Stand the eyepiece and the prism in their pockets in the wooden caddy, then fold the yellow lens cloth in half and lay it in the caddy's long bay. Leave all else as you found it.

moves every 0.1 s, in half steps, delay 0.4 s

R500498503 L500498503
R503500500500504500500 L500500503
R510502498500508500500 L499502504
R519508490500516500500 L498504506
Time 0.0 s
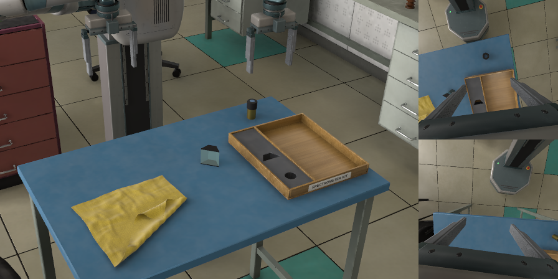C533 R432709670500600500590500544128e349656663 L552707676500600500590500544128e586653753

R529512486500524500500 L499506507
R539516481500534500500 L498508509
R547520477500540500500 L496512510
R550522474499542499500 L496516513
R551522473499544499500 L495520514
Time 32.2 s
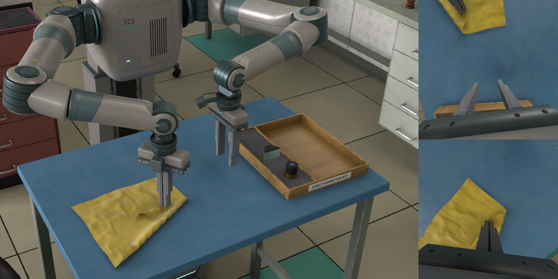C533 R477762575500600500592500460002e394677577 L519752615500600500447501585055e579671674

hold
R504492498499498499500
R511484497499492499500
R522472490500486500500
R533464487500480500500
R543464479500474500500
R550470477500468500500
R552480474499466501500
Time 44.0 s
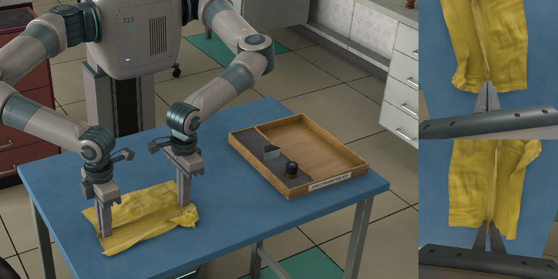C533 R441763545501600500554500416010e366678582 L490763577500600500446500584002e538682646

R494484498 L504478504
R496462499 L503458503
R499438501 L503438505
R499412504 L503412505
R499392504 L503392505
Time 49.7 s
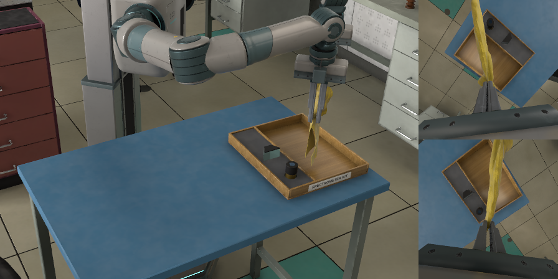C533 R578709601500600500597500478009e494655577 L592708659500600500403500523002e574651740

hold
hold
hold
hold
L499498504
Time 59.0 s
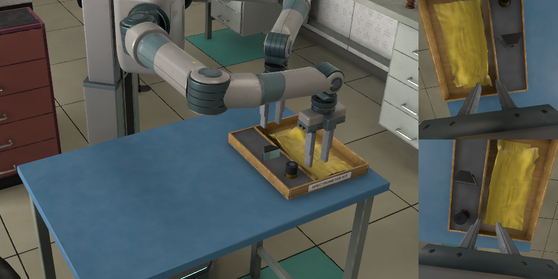C533 R583748609501600500588499548059e504675577 L555748661500600500412500452055e575669743

R483472507 L483472507
hold
R497496503
hold
hold
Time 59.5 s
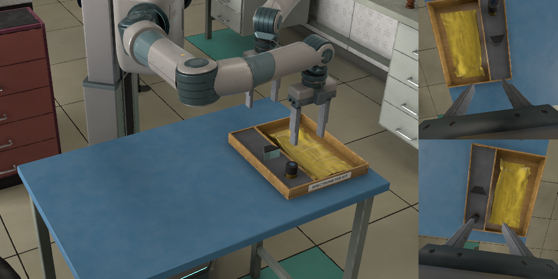C533 R575730611501600500588499548080e498668575 L546731663500600499412500452080e573657744

L507506504500500500473
L523518504500500500460
L546540506500500500460
L567560506500500500460
L583576507
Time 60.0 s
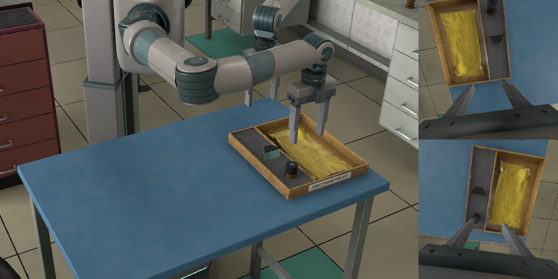C533 R574730611500600500588500548080e497667574 L546730663500600499412500452080e573656744

L590584508
L578584508
L563580508
L536570505
L514556502
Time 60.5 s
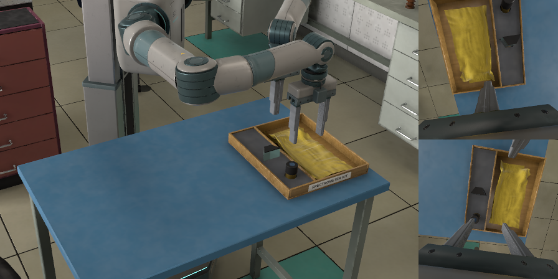C533 R574730611500600500588500548080e498667574 L560742664499600500412499452000e576664746

L501540501
L497528500
L492514500
L483506501
L476500500
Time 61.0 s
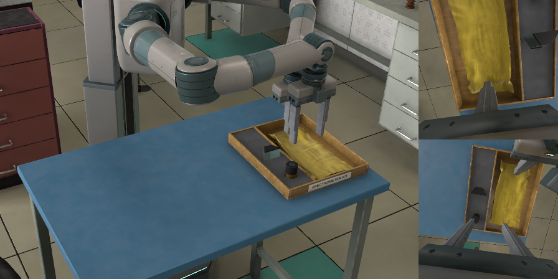C533 R574730611500600500588500548080e497667574 L570758665499600500412499452000e578675748

L470498497
L467490492
L467484489
L465484482
L461490478
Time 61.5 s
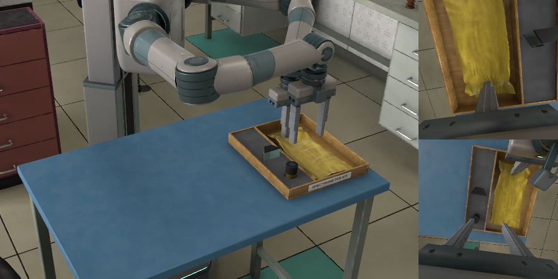C533 R574730611500600500588500548080e497667574 L567762664500600500412500452000e577678748

L459496477
L462494480
L472478486
L484456494500500500510
L490432502
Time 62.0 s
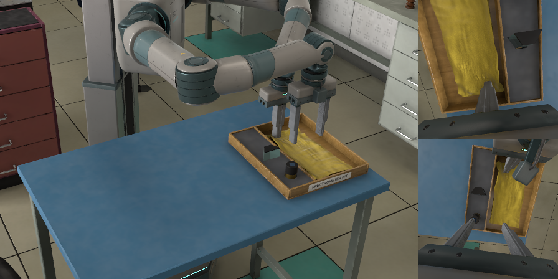C533 R574730611500600500588500548080e497667574 L560760660500600500412500452000e575676743

L486416509500500500540
L476408518
L465408525500500500532
L460416526
L465430525500500500508
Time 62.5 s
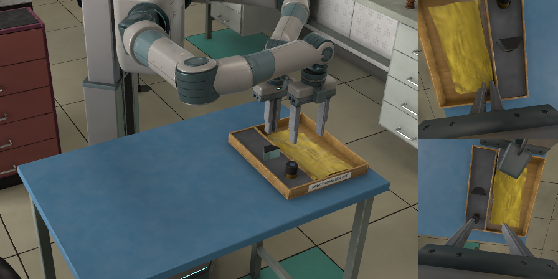C533 R574730611500600500588500548080e498667574 L555751657500600500412500452025e573672740

L473450519
L484466512
L491482508
hold
hold
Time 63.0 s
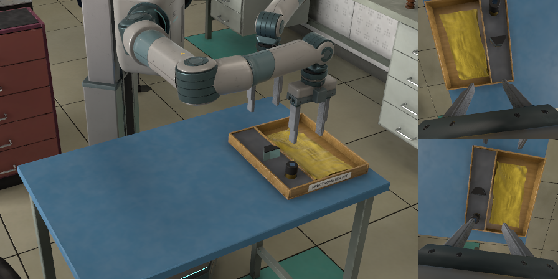C533 R574730611500600500588500548080e498667574 L548733662500600499412500452080e573660743

hold
hold
hold
hold
hold
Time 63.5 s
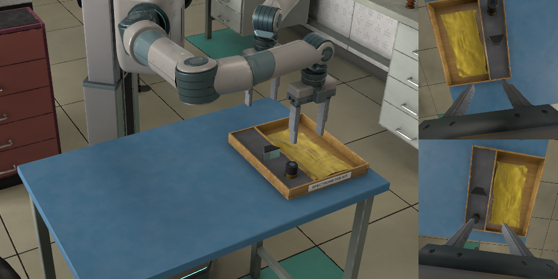C533 R574730611500600500588500548080e498667574 L546730663500600500412500452080e573657744

hold
hold
hold
hold
hold
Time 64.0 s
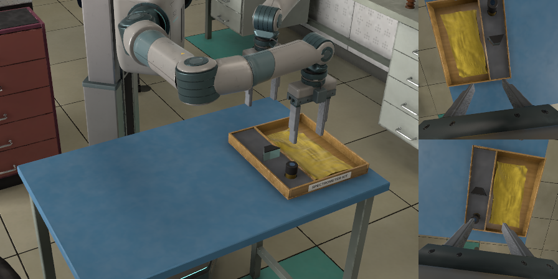C533 R574730611500600500588500548080e498667574 L546730663500600500412500452080e573657744

done
